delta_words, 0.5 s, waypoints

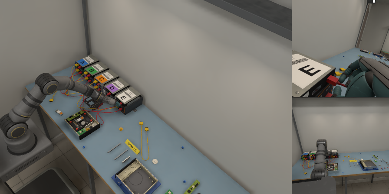R -64 1124 1002, 57 77 28, 71 -30 -64, 3, tips 15 28 90, 15 50 90, 5 36 60. Base. Camera 1203, 7 72 70, 99 -10 0

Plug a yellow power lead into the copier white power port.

R left 18 up 51 near 17 tipaway 0 open 6t500497500i499506501m500500502
